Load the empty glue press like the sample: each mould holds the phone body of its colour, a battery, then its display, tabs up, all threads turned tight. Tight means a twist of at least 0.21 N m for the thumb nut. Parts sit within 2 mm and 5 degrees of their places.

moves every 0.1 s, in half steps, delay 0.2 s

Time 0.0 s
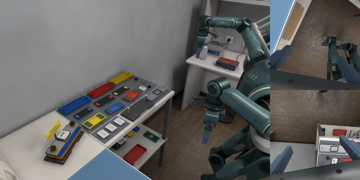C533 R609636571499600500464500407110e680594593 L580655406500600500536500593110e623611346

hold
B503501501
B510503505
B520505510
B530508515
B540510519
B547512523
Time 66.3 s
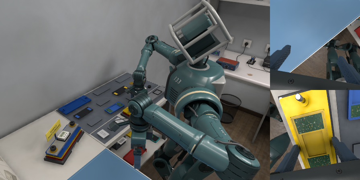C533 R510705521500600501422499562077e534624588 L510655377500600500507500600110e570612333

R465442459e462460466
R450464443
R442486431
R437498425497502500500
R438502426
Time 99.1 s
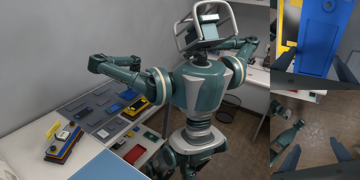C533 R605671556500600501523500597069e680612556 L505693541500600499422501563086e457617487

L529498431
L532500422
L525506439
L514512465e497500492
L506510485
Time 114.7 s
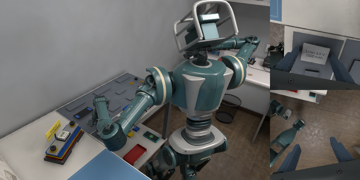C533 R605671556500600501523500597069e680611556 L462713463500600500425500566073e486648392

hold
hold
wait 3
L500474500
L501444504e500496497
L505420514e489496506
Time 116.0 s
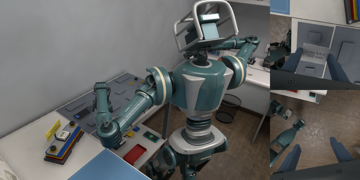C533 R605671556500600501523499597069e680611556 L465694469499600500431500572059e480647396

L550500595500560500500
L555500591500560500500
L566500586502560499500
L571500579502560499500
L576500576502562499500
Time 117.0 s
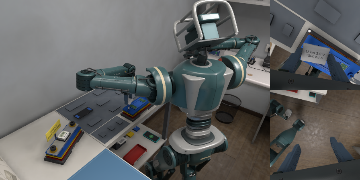C533 R605671556500600501523499597069e680611556 L499692513499600499539501592059e449621459

L531540522502522499500
L512540509
L501526502
hold
hold
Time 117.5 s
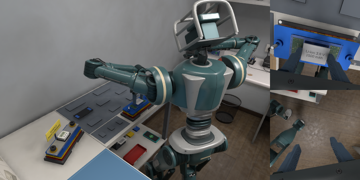C533 R605671556500600501523500597069e680611556 L511700521499600500564501577059e453621480

hold
L498502501
L498506501
L500506500
L500506500
L500506500
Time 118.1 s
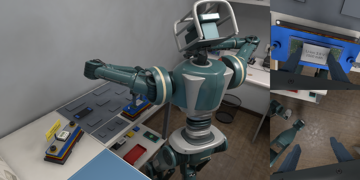C533 R605671556500600501523500597069e680611556 L511702521500600500564500577059e453622480

L500506500
hold
hold
hold
L500500500500500500510
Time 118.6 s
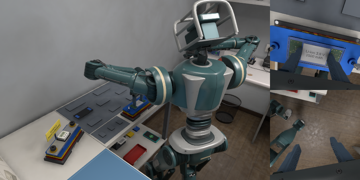C533 R605671556500600501523500597069e680611556 L511703521500600500564500577059e453622480

hold
hold
hold
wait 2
L497486500
L490464500e496478481
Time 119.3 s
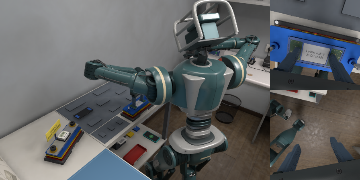C533 R605671556500600501523500597069e680611556 L511703521500600500564500577069e453622480

L475454496500492500497e491476462
L456460491500478500500e487488442
L436474488499464498500
L418490486499452498500
L406498485498446501500
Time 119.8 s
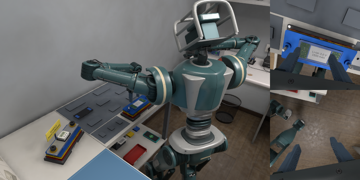C533 R605670556500600501523500597069e680611556 L504694520500600500554500584066e451619472

L401500484498444501500
L398500483500446500500
L401500484500448500500
L401500484501446502500
L401500484500446503500
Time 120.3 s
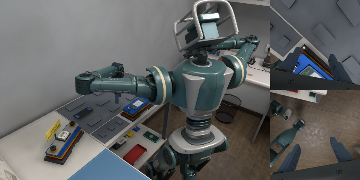C533 R605671556500600500523500597069e680611556 L477693516501600500506500600066e449624449

L401500484498448501500
L402500485500448500500
L399500485500446500500
L399498485500448500500
L409502485500446503500
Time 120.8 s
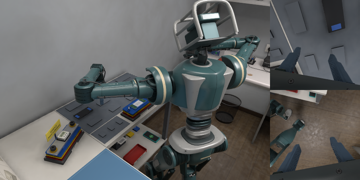C533 R605671556500600500523500597069e680611556 L452693512500600499461501592066e451628438

L423508487500442503500
L440528492501456502500
L448556494500480500500
L462566496
L483554498
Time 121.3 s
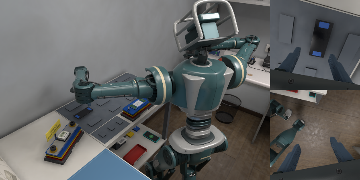C533 R605671556500600501523500597069e680611556 L428698509500600499420501561066e451628438

L496532501
hold
L500502500501500502500
hold
hold
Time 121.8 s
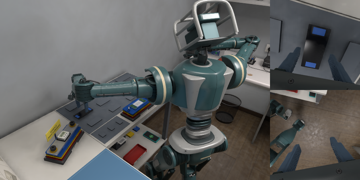C533 R605671556500600501523500597069e680611556 L424708508500600499420501560066e450629442

L503514500
L503528500498500501500
L502530499
L500524500
L500514500
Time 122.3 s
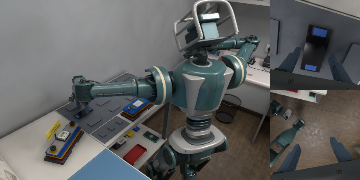C533 R605671556500600501523500597069e680611556 L425712508499600499420500560066e450630443

hold
hold
hold
L500498500500500500483
hold
L500500500
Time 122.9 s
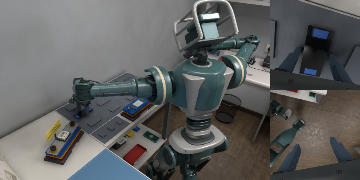C533 R605671556500600501523500597069e680611556 L425714508499600499420500560066e450630444

hold
hold
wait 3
L500474500
L503444500
L518418504
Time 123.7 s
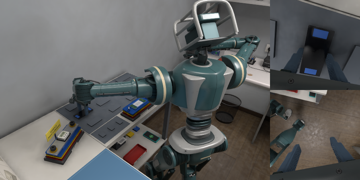C533 R605671556500600500523500597069e680611556 L425714508499600499420500560053e450630444

L536410505
L561426512500502500500
L585454517
L599476519499502498500
L604494520
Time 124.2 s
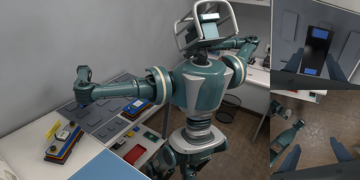C533 R605671556500600500523500597069e680611556 L435694510499600500421499561053e451629438

L605502521
L604502523
Re500502500 L605500521502502499500e493486538
L605500521
L604500523500502500500
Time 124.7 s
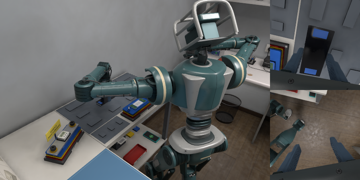C533 R605671556500600501523500597069e680611556 L461692515499600499421500561053e450628441

L605502521499502498500
L605500521
L605502521
L597516520500502500500
L583530518e517500590
